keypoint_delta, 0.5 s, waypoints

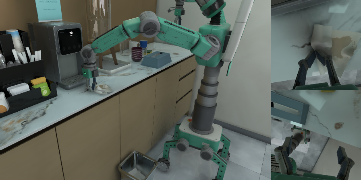R 361 195 1745, 0 100 0, 48 0 88, 116. L -235 472 1016, 1 100 0, 60 -1 80, 3. Camera 1334, 1 42 91, 100 -2 0

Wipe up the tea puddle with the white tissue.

R500500501500500500500501500 L537500562497499495503499502
